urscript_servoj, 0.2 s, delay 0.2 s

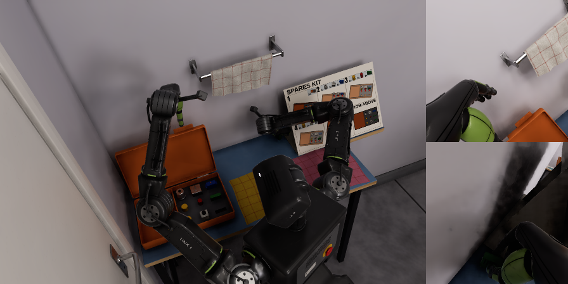R joints 121 62 -126 112 63 -105 152, 458 -440 33, 31 -15 -94, -22 -97 9, 6, tips 15 32 124, 15 62 125, 6 44 74, -10 40 66, -21 39 59. L joints 125 14 -51 63 80 -93 22, 481 14 470, 28 -19 -94, -77 54 -34, 96, tips 15 12 123, 21 -106 124, 4 -106 125, -13 -107 122, -28 -104 102. Torso joints 231. Base. Camera -311 444 1152, 60 -40 -69, -67 -73 -15
servoj([2.1144, 1.0739, -2.2044, 1.9475, 1.1052, -1.8241, 2.6598]) # right
rq_move(239) # right
set_thumb([0.015, 0.032, 0.124]) # right
set_index([0.015, 0.062, 0.125]) # right
set_middle([0.006, 0.044, 0.074]) # right
set_ring([-0.010, 0.040, 0.066]) # right
set_little([-0.021, 0.039, 0.059]) # right
servoj([2.1836, 0.2361, -0.8900, 1.1042, 1.3989, -1.6227, 0.3847]) # left
rq_move(0) # left
set_thumb([0.015, 0.012, 0.123]) # left
set_index([0.021, -0.106, 0.124]) # left
set_middle([0.004, -0.106, 0.125]) # left
set_ring([-0.013, -0.107, 0.122]) # left
set_little([-0.028, -0.104, 0.102]) # left
set_torso([0.231])
set_base([0.000, 0.000, 0.0000])

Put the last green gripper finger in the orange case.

rq_move(255) # right
set_thumb([0.015, 0.036, 0.124]) # right
set_index([0.015, 0.057, 0.125]) # right
set_middle([0.005, 0.044, 0.074]) # right
set_ring([-0.010, 0.040, 0.065]) # right
set_base([0.000, 0.000, 0.0001])
